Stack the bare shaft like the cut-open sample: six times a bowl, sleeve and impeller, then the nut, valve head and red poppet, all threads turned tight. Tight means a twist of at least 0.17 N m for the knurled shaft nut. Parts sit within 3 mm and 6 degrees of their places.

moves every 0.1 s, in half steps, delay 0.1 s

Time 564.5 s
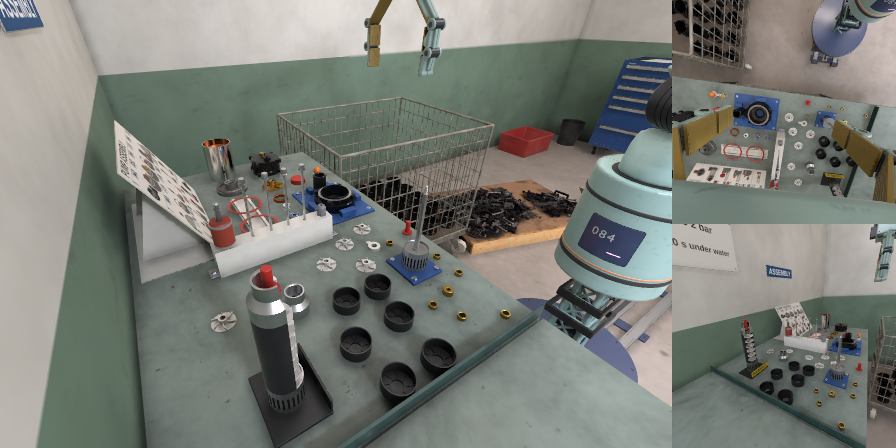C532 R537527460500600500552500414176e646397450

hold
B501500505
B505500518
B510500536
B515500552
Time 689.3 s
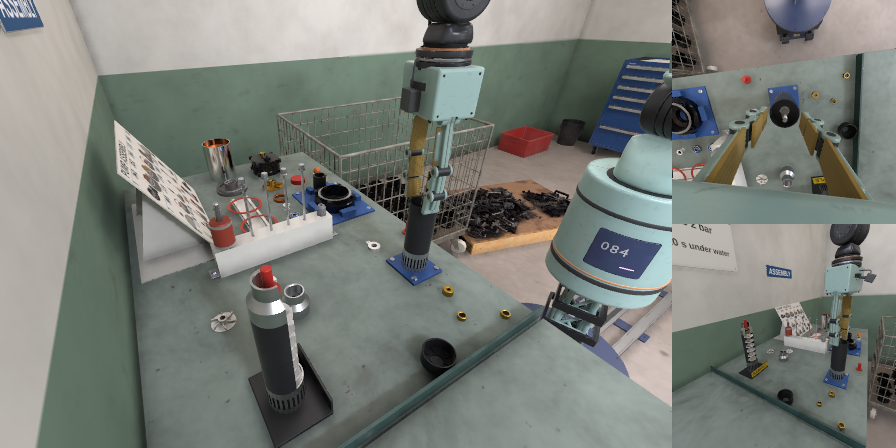C532 R545573395500600500528500404058e624404416

R505426487
R513448471
R523480447
R534506430
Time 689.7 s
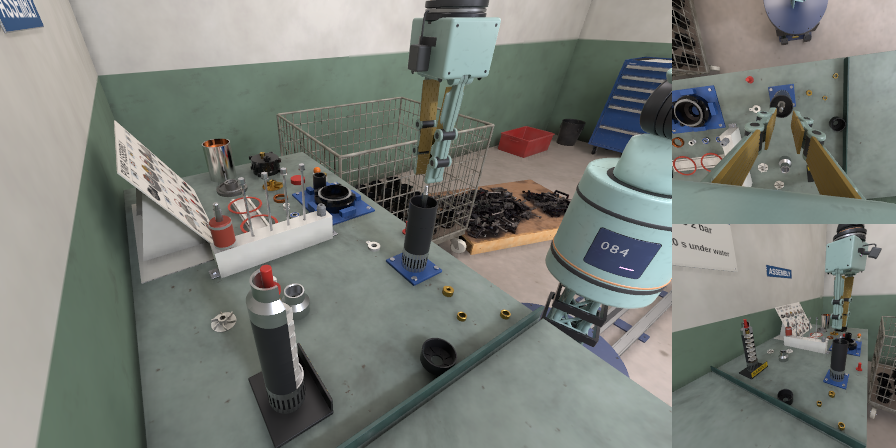C532 R546558393500600500527500404031e634399417

R537534420
R537554420
R535568426
R534576432
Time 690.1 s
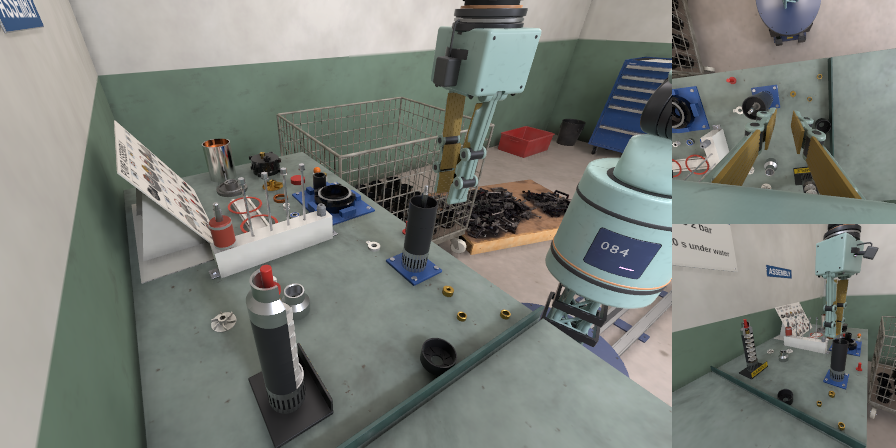C532 R553564377500600501527501404031e635400408

R529584441
R526592446
R521596457
R519598465
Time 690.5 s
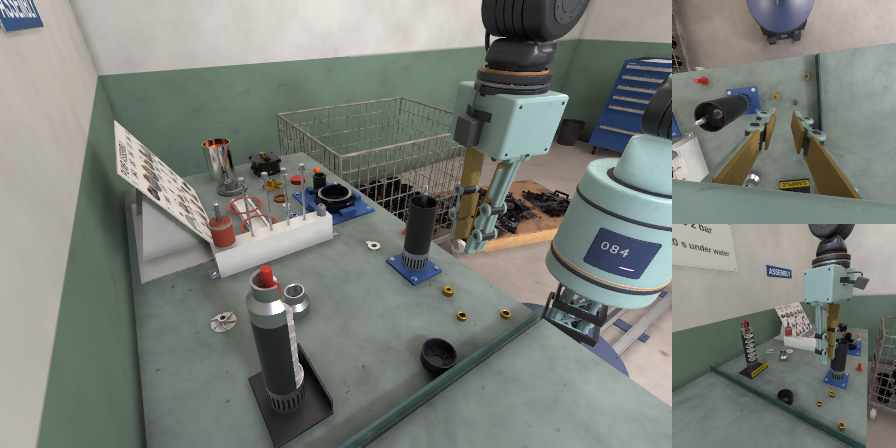C532 R559579365500600502527501404031e627407397

R513596475
R508590484
R504572493
R502550496
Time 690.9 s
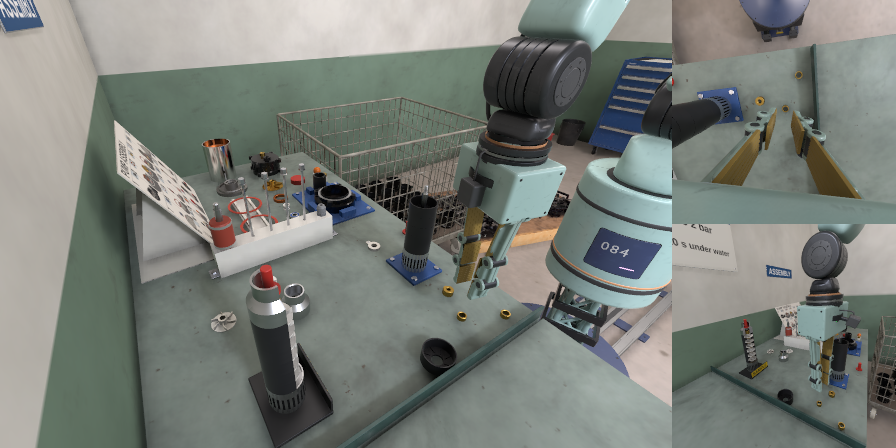C532 R562601358501600501528501404031e616417387

R501524498
R500506500
hold
hold
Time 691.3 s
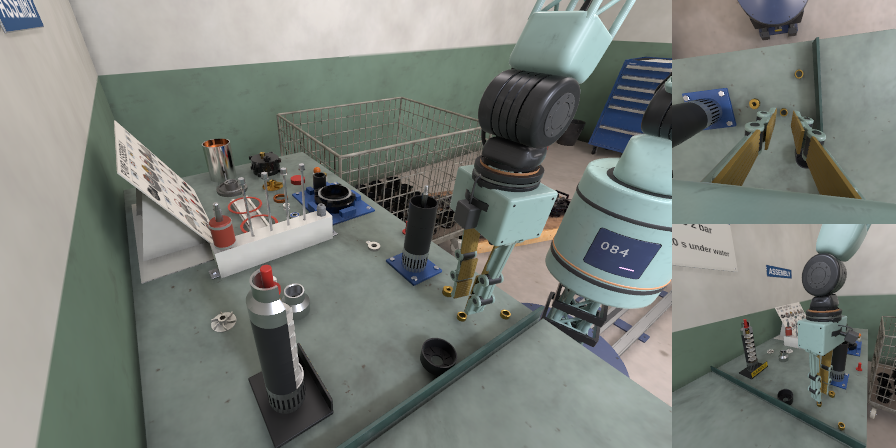C532 R563608357501600500528500404031e612420385

R500516500
R500532500
R500544500
R500540500
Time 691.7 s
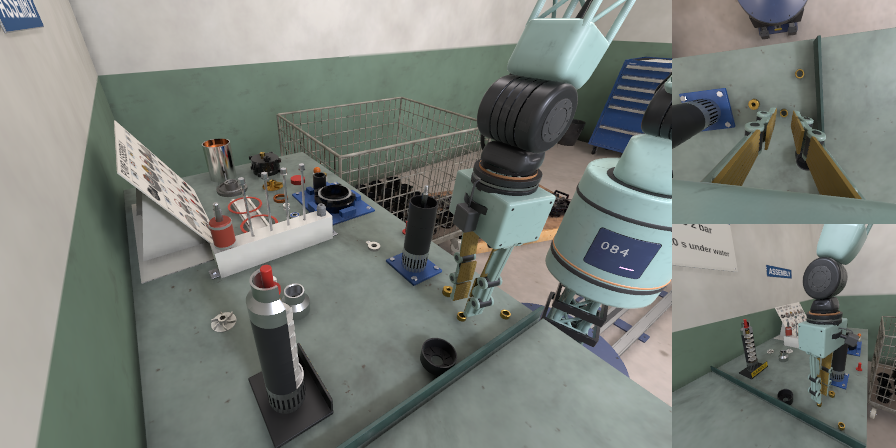C532 R562611357500600500528500404031e610422384

R500528500
R500518500
R500508500
hold
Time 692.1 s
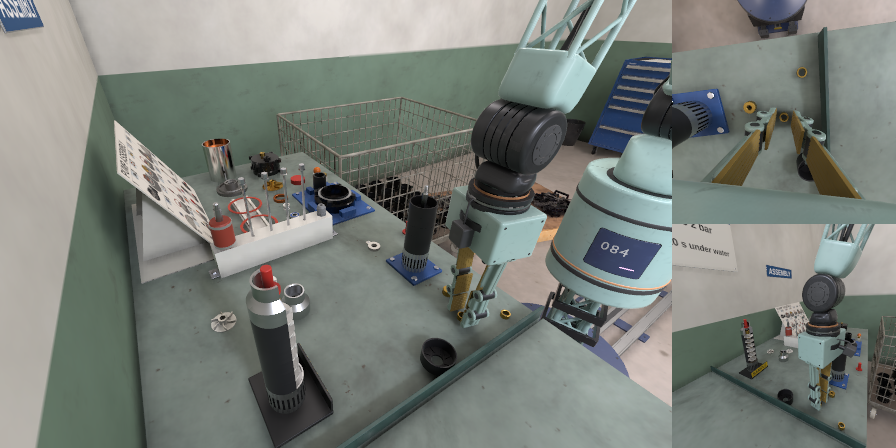C532 R562618357501600500528500404031e606427382

hold
R500500500499500502481
R500500500
hold
